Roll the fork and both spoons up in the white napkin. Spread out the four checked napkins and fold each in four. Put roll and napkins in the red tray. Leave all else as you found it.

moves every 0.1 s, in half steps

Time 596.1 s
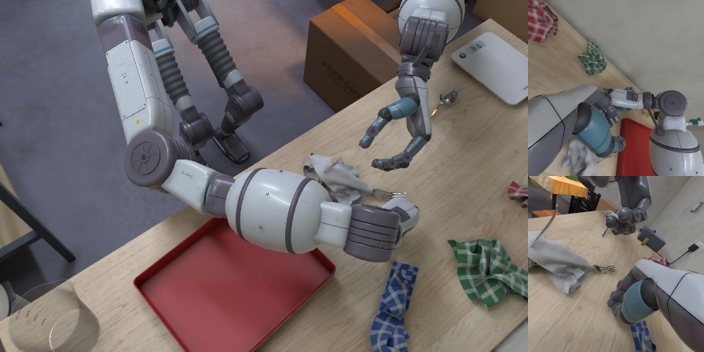C561 R561733343501600499579500561000t518553651i533561654m505564654e445702370 L552695373421527444439450561030t521467654i530417654m506417655e609707524

hold
hold
hold
hold
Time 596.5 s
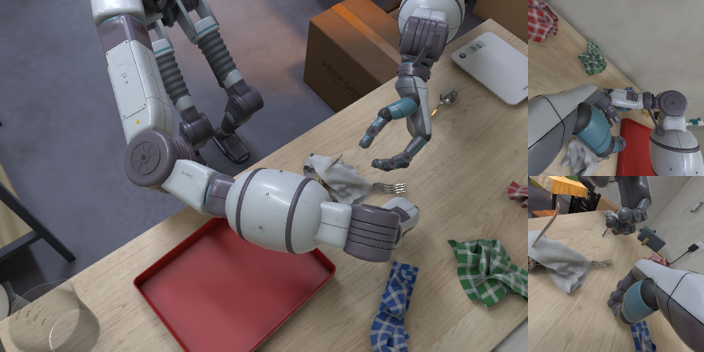C561 R561733343501600499579500561000t518553651i533561654m505564654e445702370 L552695373421527444439450561030t521467653i530417654m506417655e609707524

hold
hold
hold
hold
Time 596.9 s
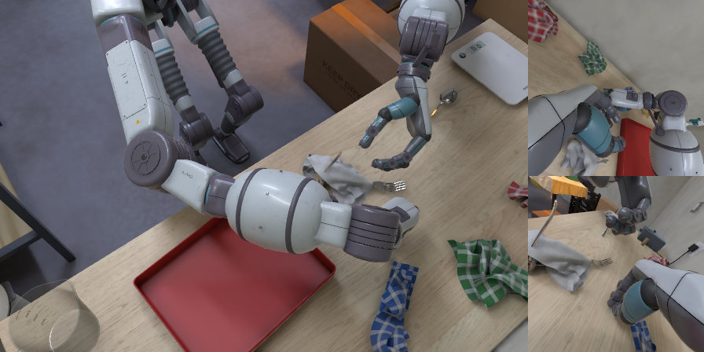C561 R561733343501600499579500561000t518553651i533561654m505564654e445702370 L552695373421527444439450561030t521467653i530417654m506417655e609707524

hold
hold
hold
hold
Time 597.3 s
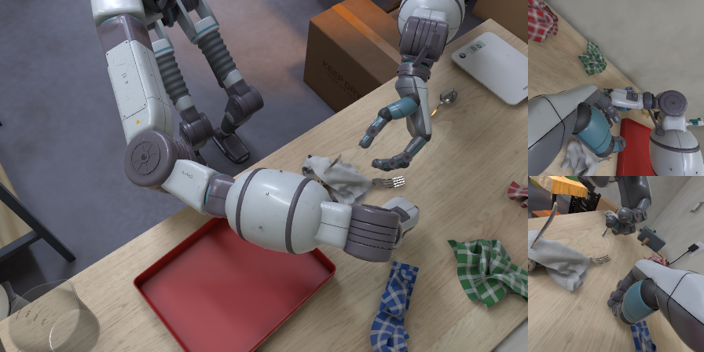C561 R561733343501600499579500561000t518553651i533561654m505564654e445702370 L552695373421527444439450561030t521467654i530417654m506417655e609707524

hold
hold
hold
hold
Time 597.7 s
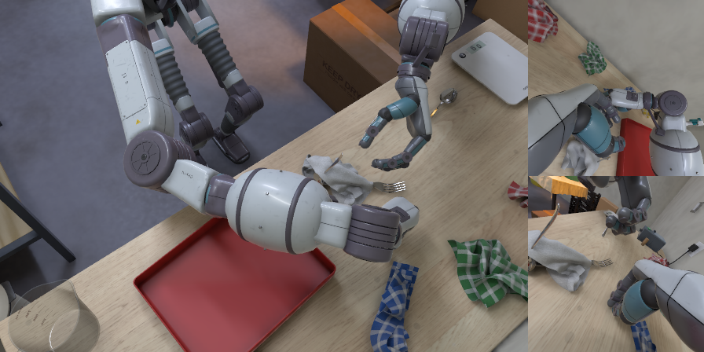C561 R561733343501600499579500561000t518553651i533561654m505564654e445702370 L552695373421527444439450561030t521467654i530417654m506417655e609707524

hold
hold
hold
hold
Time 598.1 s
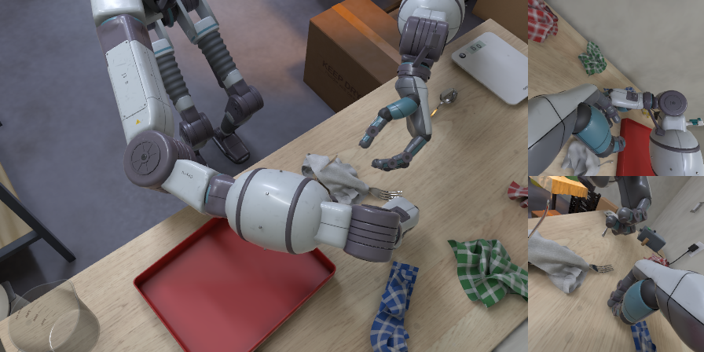C561 R561733343501600499579500561000t518553651i533561654m505564654e445702370 L552695373421527444439450561030t521467654i530417654m506417655e609707524

hold
hold
hold
hold
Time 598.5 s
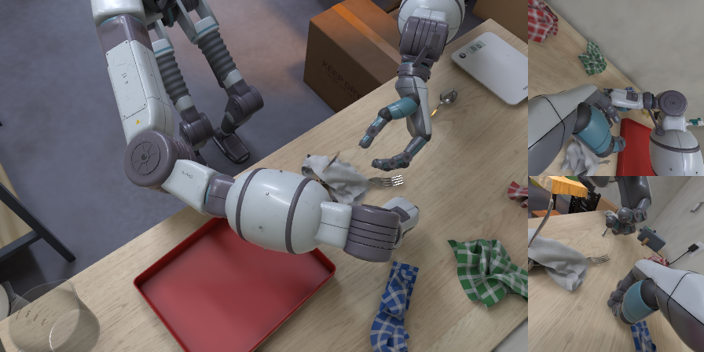C561 R561733343501600499579500561000t518553651i533561654m505564654e445702370 L552695373421527444439450561030t521467654i530417654m506417655e609707524

hold
hold
hold
hold
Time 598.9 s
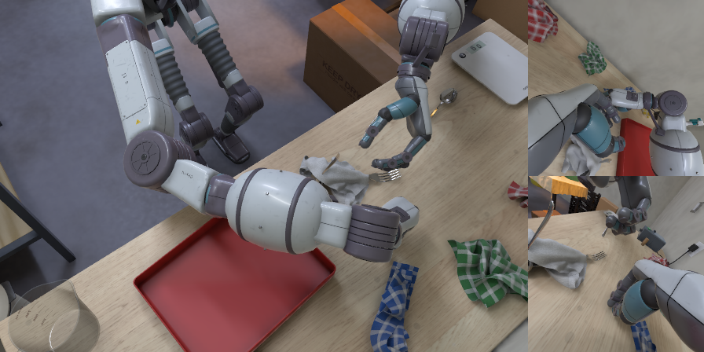C561 R561733343501600499579500561000t518553651i533561654m505564654e445702370 L552695373421527444439450561030t521467654i530417654m506417655e609707524

hold
hold
hold
hold
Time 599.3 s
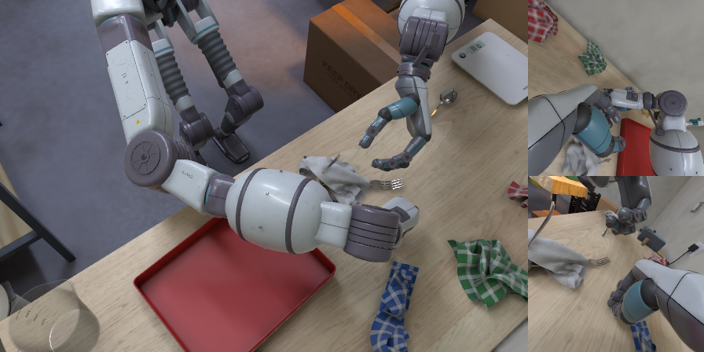C561 R561733343501600499579500561000t518553651i533561654m505564654e445702370 L552695373421527444439450561030t521467654i530417654m506417655e609707524

hold
hold
hold
hold
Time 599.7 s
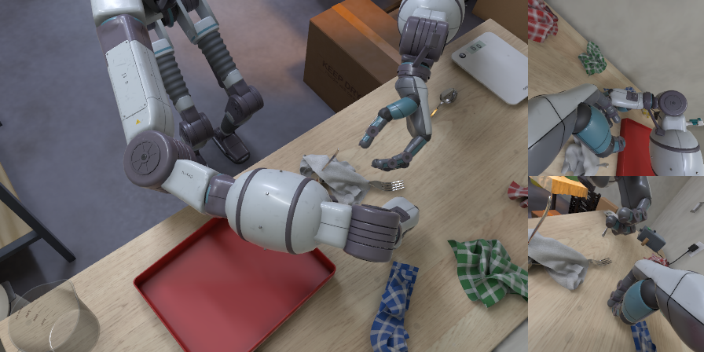C561 R561733343501600499579500561000t518553651i533561654m505564654e445702370 L552695373421527444439450561030t521467654i530417654m506417655e609707524

hold
hold
hold
hold
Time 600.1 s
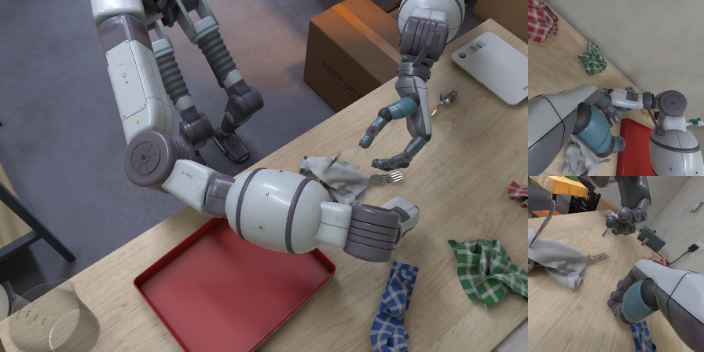C561 R561733343501600499579500561000t518553651i533561654m505564654e445702370 L552695373421527444439450561030t521467654i530417654m506417655e609707524

hold
hold
hold
hold
